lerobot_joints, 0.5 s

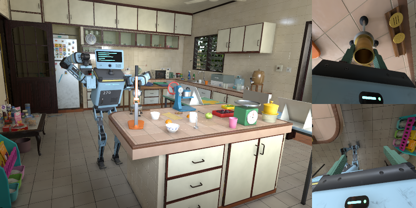R joints 29 131 30 107 139 -100 32, 355 -350 393, 0 0 -100, 0 -100 0, 110. L joints 140 24 -114 85 -69 78 94, 563 129 135, 1 1 -100, -62 78 0, 51. Torso joints 385. Base. Camera 2518 -890 603, -82 53 -21, 54 84 3
{"right_j1.pos": 28.9, "right_j2.pos": 131.0, "right_j3.pos": 29.8, "right_j4.pos": 106.7, "right_j5.pos": 138.5, "right_j6.pos": -100.1, "right_j7.pos": 32.5, "right_grip.pos": 100, "left_j1.pos": 140.0, "left_j2.pos": 23.7, "left_j3.pos": -114.0, "left_j4.pos": 85.3, "left_j5.pos": -69.2, "left_j6.pos": 77.6, "left_j7.pos": 93.7, "left_grip.pos": 46, "t1.pos": 384.7, "forward.pos": 0.0, "left.pos": 0.0, "turn_left.pos": 0.0}

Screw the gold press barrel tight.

{"right_j1.pos": 28.9, "right_j2.pos": 131.0, "right_j3.pos": 29.7, "right_j4.pos": 106.6, "right_j5.pos": 138.5, "right_j6.pos": -100.1, "right_j7.pos": 32.4, "right_grip.pos": 100, "left_j1.pos": 136.3, "left_j2.pos": 24.5, "left_j3.pos": -108.3, "left_j4.pos": 84.7, "left_j5.pos": -73.2, "left_j6.pos": 81.6, "left_j7.pos": 33.9, "left_grip.pos": 39, "t1.pos": 384.3, "forward.pos": 0.1, "left.pos": -0.1, "turn_left.pos": 0.0}
